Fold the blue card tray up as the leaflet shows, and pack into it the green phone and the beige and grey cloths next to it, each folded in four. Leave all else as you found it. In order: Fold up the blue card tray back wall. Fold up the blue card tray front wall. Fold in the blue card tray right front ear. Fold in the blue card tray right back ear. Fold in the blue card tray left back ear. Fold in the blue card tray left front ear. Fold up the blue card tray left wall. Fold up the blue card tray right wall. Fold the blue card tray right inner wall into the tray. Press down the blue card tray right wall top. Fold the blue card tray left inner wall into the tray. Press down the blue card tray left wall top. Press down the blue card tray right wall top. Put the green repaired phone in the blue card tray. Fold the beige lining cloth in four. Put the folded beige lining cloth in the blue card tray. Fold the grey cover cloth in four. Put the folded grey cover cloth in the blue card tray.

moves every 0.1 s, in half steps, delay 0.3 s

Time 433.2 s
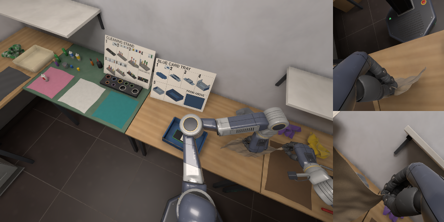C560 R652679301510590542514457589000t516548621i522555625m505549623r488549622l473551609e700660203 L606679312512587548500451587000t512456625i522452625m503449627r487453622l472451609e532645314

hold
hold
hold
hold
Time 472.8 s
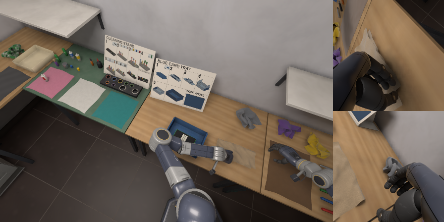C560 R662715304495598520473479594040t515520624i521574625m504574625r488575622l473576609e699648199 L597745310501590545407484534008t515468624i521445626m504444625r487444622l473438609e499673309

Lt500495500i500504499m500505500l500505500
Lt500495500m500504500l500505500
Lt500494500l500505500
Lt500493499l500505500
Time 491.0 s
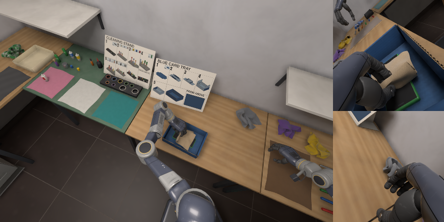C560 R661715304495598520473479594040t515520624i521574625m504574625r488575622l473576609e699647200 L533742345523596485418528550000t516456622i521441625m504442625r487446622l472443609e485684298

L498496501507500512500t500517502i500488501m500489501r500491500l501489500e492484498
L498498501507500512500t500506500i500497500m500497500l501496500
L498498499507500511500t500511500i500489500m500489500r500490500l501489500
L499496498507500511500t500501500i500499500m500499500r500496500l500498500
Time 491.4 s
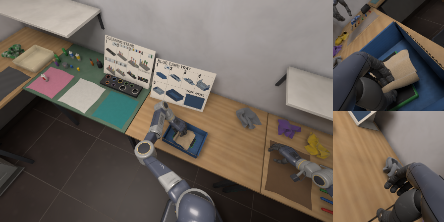C560 R662715304495598520473479594040t515520624i521574625m504574625r488575622l473576609e699647200 L532742346516598490416518551019t515469624i521435625m504435625r487438622l472434610e483682297

L497496497505500510500t500509500i500492500m500492500r500490500l500491500
L496496499506500508500t500514500i500486500m500486500r500487500l500486499
L499498498505500506500t500515500i500485500r500487500l500487500
Lr500490500
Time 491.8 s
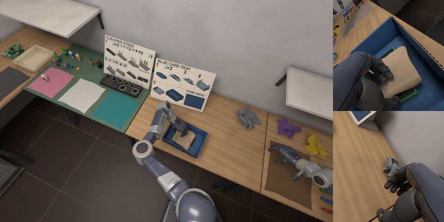C560 R661715304495598520473479594040t515520624i521574625m504574625r488575622l473576609e699647200 L531742347507600495415508552037t515479624i521427626m504427625r487428622l473425610e481680296

hold
Lm500499500l500499500
hold
hold
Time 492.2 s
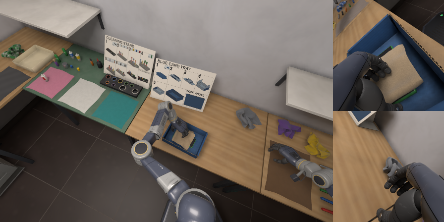C560 R662715304495598520473479594040t515520624i521574625m504574625r488575622l473576609e699647200 L530741347502600498415503552064t515492625i521414626m504414625r487415622l472411609e480678296

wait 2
R501500504501498498500l500501500 L501488498
R502502513499498496500 L501476496e497480503
R503504526498496493500 L501462496e495476503
R502504534499494489500t500499500r500501500 L503450497t500499500e496480501
R502506540500494487500 L505440497500498500500e495474503
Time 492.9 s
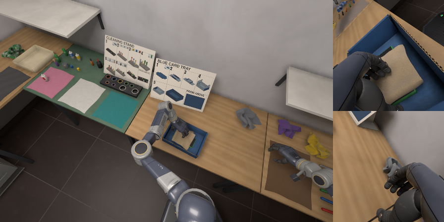C560 R662715304495598520473479594040t515520624i521574625m504574625r488575622l473576609e699648200 L530741347502600498415503552066t515494625i521413626m504413625r487412622l472411609e480678296

R505506545498494485500i500501500m500501500 L509438497500496500500t500497500i500503500m500503500r500503500l500502500e495470503
R505504547498492485500 L520438498500494500500t500495500i500502500m500501500l500502500e500472506
R505504545498492487500 L528442498500494500500t500497500i500503500m500503500l500500499e504474507
R504504541498494487500 L534448500500494500500t500499500i500501500m500501500r500504500l499501499
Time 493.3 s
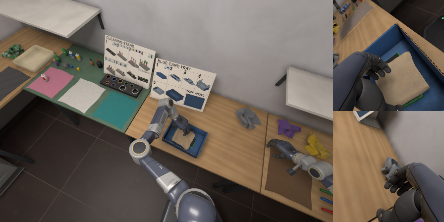C560 R663717313503598519467483593041t515519624i521574625m504574625r488575622l473577609e698647212 L531729346502600498414503551065t515493625i521413626m504413625r487412622l472411609e478671296

R504504537500494487500l500501500 L534452500t500495500i500503500m500503500r500505500l499502499
R503504526498496491500 L526464497500496500500t500498500i500503500m500503500r500503500l499496498
R501502517500498494500 L520476498t500496500i500505500m500505500r500502500l500496498
Lt500494500m500503500l500500499
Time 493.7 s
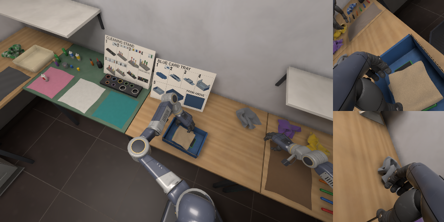C560 R664718323512598517460489591042t515519624i521575625m504575625r488575622l473577609e696648223 L538716347502600498412503547059t515490625i521416626m504416625r487417622l473418611e479665297

R500498500 L503496497t500499500i500502500m500502500l500503500
Lt500493499i500504499m500502499l500503500
Lt500502500i500500499m500501500
Li500499500
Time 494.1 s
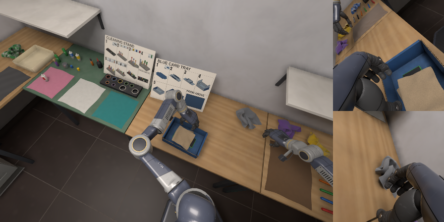C560 R665718327516597517458491590042t515519624i521575625m504575625r488575622l473578609e695649225 L541712347502600498411503546051t515485625i521420626m504420626r487419622l473415609e479664298

hold
hold
R501500496
hold
hold
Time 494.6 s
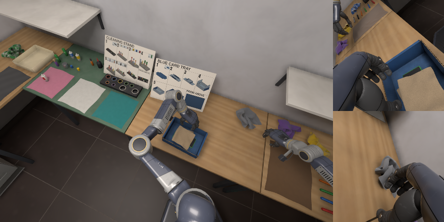C560 R665718327516597517458491591042t515519624i521575625m504575625r488575622l473578609e695649225 L541712346502600498411503546050t515485625i521420625m504421625r487420622l473418609e479664298

hold
R501504504501498498500 L509500497502496499500i500501500r500501500
R502510513i500499500m500499500l500499500 L522500496506492500500t500499500l500501500
R504518522501498496500 L535500494511486499500i500501500m500501500e492494493
R503522530504498493500t500501500i501500500r500499500e491516531 L548500492513482498500r500502500l500502500
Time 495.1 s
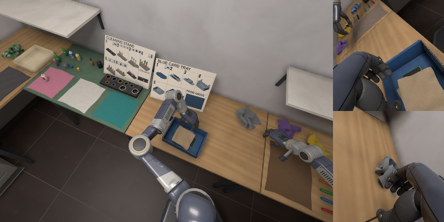C560 R665718327516597517458491590042t515519624i521575625m504575625r488575622l473578609e695649225 L541712346502600498411503546050t515485625i521420625m504421625r487420622l473418609e479665298

R504526535504498493500i500499500e487516538 L557502490515478498500t500495500i500503500m500502500
R505528539505496491500i500499500l500499500e484518539 L566504491518476497500t500498500i500502500l500502500
R507532540503496490500t501505500i500497500m500498500r500499500 L566506491520474498500t500495500i500503500m500502500l500501500
R508528542505498491500t500501500i500499500r500499500l499498500 L566504491520474498500t500499500i500501500m500501500r500502500l500501500
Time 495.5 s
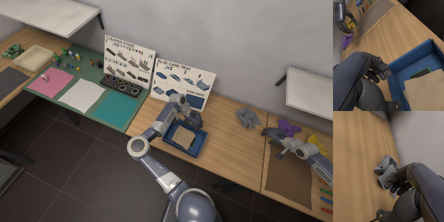C560 R666723333519596519456491590041t515519624i521575625m504574625r488575622l473577609e693652232 L550713346503600507406500535048t515485625i521421625m504422625r487421622l473419609e477663296

R506530542505498491500t500505500i500498500 L568502489520474498500t500501500l500501500
R508530542505496491500t499500500i499500500r500498500 L570500490520474498500t500501500i500501500m500501500l500502500
R508528544505496491500t500499500i500499500r500499500l500499500 L567502491520476498500
R508528544505496491500t500499500m500499500r500499500 L565504492519476499500t500499500r500501500e534450525
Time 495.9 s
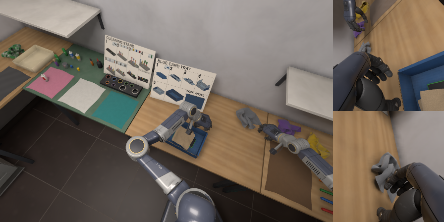C560 R667729341524595521454492588036t515522624i521573625m504573625r488574622l473576609e691657238 L563714345501598519402497519042t515481625i521424625m504424625r487422622l473421609e477662296

R507526540505498491500e473532536 L559504493517476499500i500501500m500501500
R507522533504498493500e474526532 L550502492515480498500t500498500l500501500
R503514524504498495500e479520523 L538500493513486498500t500499500
R502510515501498496500 L527498494509490498500
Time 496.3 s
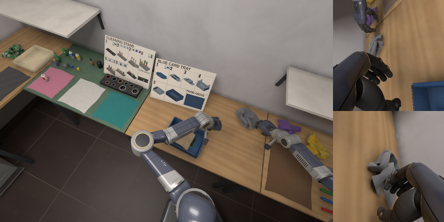C560 R669736352530592525451493587036t515522624i521572625m504572625r488573622l472575609e686665246 L578715344497594533400497499042t515482625i521425625m504424625r488424622l473422609e482654300

L514498496
L503500497501498498500
R499498498502500499500
hold
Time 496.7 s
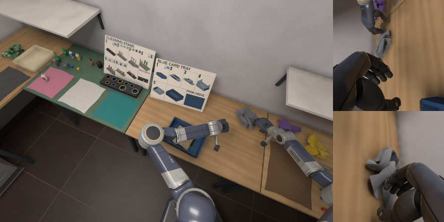C560 R671740358533591526449494586035t515522624i521572625m504572625r488573622l472575609e681669251 L587715343493591541401499487040t515481625i521426625m504425625r488424622l473423609e490648304

hold
hold
hold
R499496498
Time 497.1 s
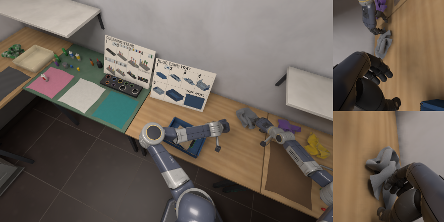C560 R671740358534590527449493586035t515522624i521572625m504572625r488573622l472575609e681669251 L587715343494591541401499486040t515481625i521426625m504425625r488424622l473423609e490648305

L499498498
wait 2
R498510499
R498522501
R497526503
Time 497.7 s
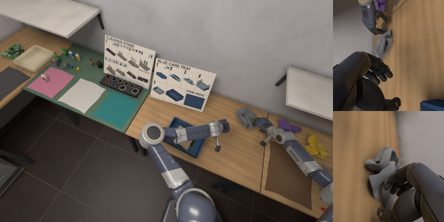C560 R671740358534590527449493586035t515522624i521572625m504572625r488573622l472575609e681669251 L587715343494591541401499486040t515481625i521426625m504425625r488424622l473423609e490648305

R497524503
R498518501
R498510499
R499506498
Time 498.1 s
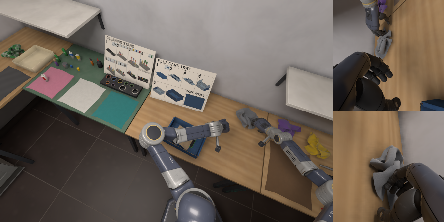C560 R670745359534590527449493586035t515522624i521572625m504572625r488573622l472575609e680673252 L587715343494591541401499486040t515481625i521426625m504425625r488424622l473423609e490648305

R499506498t500503500i500497500m500497500r500496500l500496500
R498506499t501504500i500498500m500499500r500494500l500494500
R499506502t502510498i500496499m500498499r500494500l500494500
R498506501t503516497i500493499m500496499r500496500l500496500
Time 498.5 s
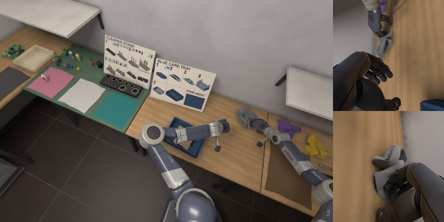C560 R670747360534590527449493586035t514522624i521572625m504572625r488572622l472575609e678675252 L587715343494591541401499486040t515481625i521426625m504425625r488424622l473423609e490648305

R498504501t503516496i500493499r500497500l500497500
R498504499i500494499m500496499
R499504498t500503500m500497500r500497500l500497500
R499504498t500502500i500495499m500497500r500497500l500497500
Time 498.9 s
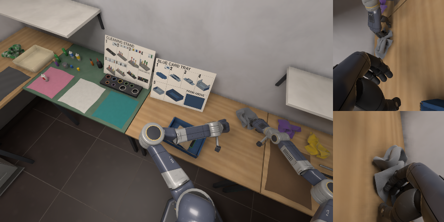C560 R669747361534590527449493586016t516536622i521565624m504567624r488565622l472568609e677676253 L587715343494591541401499486040t515481625i521426625m504425625r488424622l473423609e490648305

R498504499t500499501i500497500
Rt500503500i500496500m500497500r500497500l500497500
R499504498t500501500i500498500m500498500
R498504499t500504499i500496500m500497500r500497500l500497500
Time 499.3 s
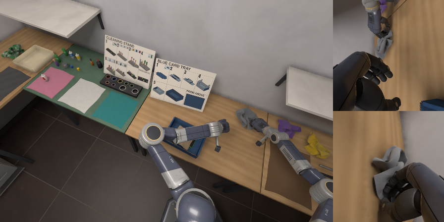C560 R669747362533590528449493586008t516540621i521562624m504563624r488562622l472564609e677676254 L587715343494591541401499486040t515481625i521426625m504425625r488424622l473423609e490648305

Rt500505498i500495499m500497499r500497500l500497500
hold
R501504496t500504499i500496499m500498499r500498500l500498500
Rt500502500 L501498498
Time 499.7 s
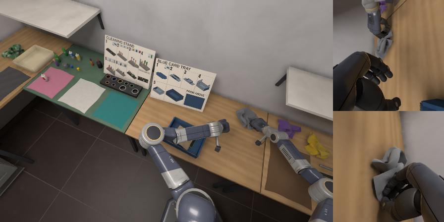C560 R669747362534590528449493586001t516543621i520558624m504560624r488559622l472561609e676676254 L587715343494591541401499486040t515481625i521426625m504425625r488424622l473423609e490648305

Rt500502500m500499500l500499500
Ri500496499m500498500r500499500l500499500
Rt500503499r500499500l500499500
Rr500499500l500499500
Ri500496499m500499500r500499500l500499500
Rr500499500l500499500
Rl500499500
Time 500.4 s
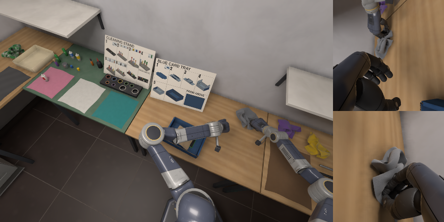C560 R668747362533590528449493586000t516546620i520557624m504556623r488555622l473557609e676677254 L587715343494591541401499486040t515481625i521426625m504425625r488424622l473423609e490648305

Rt501503499i500495499m500499500r500499500l500499500
hold
Rl500499500
Rt500504499m500499500r500499500
Ri500495498l500499500
R502500494t500502500i500496499m500500501
R502490494t501504499i500495498m500499500r500499500l500499500
R502486494499500502500t501503499i500495499
R504488493500500506500t500498501i500499500m500502501r500502500l500503500
R505492491501498511500t499487503i500506501m500508502r500508500l500507500e505512489
R503496490500496513500t499484503i500508501m500509502r500507499l498510500e504512493
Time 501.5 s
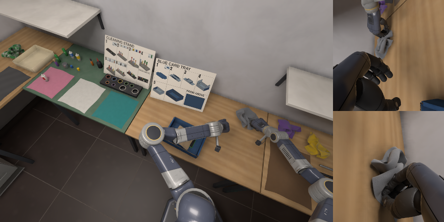C560 R669746362533590527449493586000t516546621i521556624m504555624r488554622l473555609e677676254 L587715343494591541401499486040t515481625i521426625m504425625r488424622l473423609e490648305

R503496490500498513500t499486502i500508500m500508500r500508500l499509500e503520489
R505496491500498513500t500489501i500508500m500507500r500509500l500509500e503520490
R505496491500498513500e500520492
R505496491500498513500t500492500i500507500m500507500r500509500l501508500e499522489
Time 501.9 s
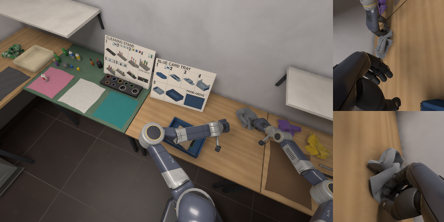C560 R669745361527592528448489585010t515536624i521560625m504561625r488559622l472562609e678677252 L587715343494591541401499486040t515481625i521426625m504425625r488424622l473423609e490648305

R504496493502498509500i500505500e499514496
Rt500496500m500504500
hold
hold
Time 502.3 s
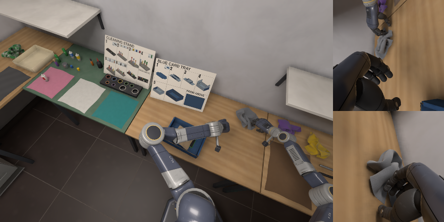C560 R670745359516594528448484584031t515524624i521570625m504570625r488570622l473573609e679682249 L587715343494591541401499486040t515481625i521426625m504425625r488424622l473423609e490648305

hold
R497500503498508501500t500499500i500501500m500501500r500501500
R493504508495514503500l500501500
R491504510495516503500
R491504510495516503500
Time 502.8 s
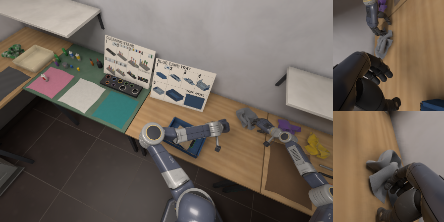C560 R670745359516595529448483584036t515521624i521572625m504572625r488573622l473575609e679682249 L587715343494591541401499486040t515481625i521426625m504425625r488424622l473423609e490648305

R496504505498510501500
R498506499
R499508496
R499510496t500502500i500498500m500498500r500498500l500498500
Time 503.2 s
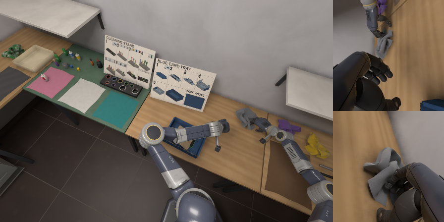C560 R669746362517596523459486590038t515521624i521573625m504573625r488574622l473576609e676679253 L587715343494591541401499486040t515481625i521426625m504425625r488424622l473423609e490648305

R499512498t501504500i500499500m500499500r500495500l500494500
Rt502509499i500496500m500498500r500495500
R498512499500500500500t502515497i500494499m500497499r500496500
Rt502512498i500495499l500498500
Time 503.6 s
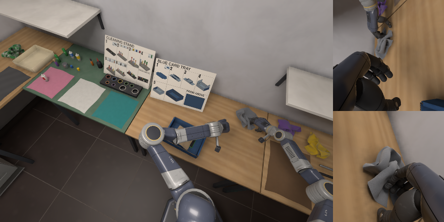C560 R669746362517596523460486591037t514521624i521573625m504573625r488573622l473576609e676679253 L587715343494591541401499486040t515481625i521426625m504425625r488424622l473423609e490648305

R496510501t502512498i500495499m500496499r500497500l500497500
R496508499t502504500i500498500r500497500
R496508499t502505499i500496500m500496500r500497500l500497500
Rt502502500i500498500r500497500l500497500
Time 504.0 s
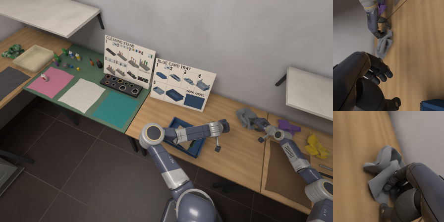C560 R669747362517596522460486591020t514533622i521567624m504569624r488568622l473570609e675680254 L587715343494591541401499486040t515480625i521426625m504425625r488424622l473423609e490648305

R496506501t502506499i500495499m500496500r500497500
R496506501t502506499r500497500l500497500
Ri500496499m500497499
R496506499t502504500i500497500m500497500r500497500l499497500
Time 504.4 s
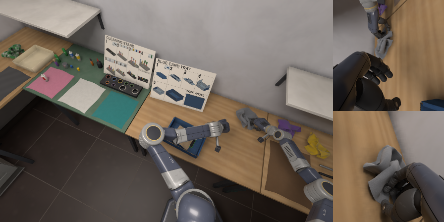C560 R669748363517596522460486591012t514538621i521563624m504565624r488564622l473566609e674680255 L587715343494591541401499486040t515481625i521426625m504425625r488424622l473423609e490648305

Rt501502500
Rt501502500i500498500m500498500r500498500l500498500
R497506497t500503500i500497500m500497500r500497500l500497500
Rt500503499
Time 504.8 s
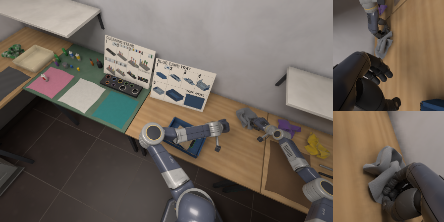C560 R668748364517596523460485591001t516544620i521558623m504561624r488561622l473563609e673681255 L587715343494591541401499486040t515481625i521426625m504425625r488424622l473423609e490648305

Rt500503499i500497500m500498500l500497500
Rt500504499i500497500m500498500r500498500l500498500
Rr500498500l500498500
R499508496i500496499m500498500r500498500
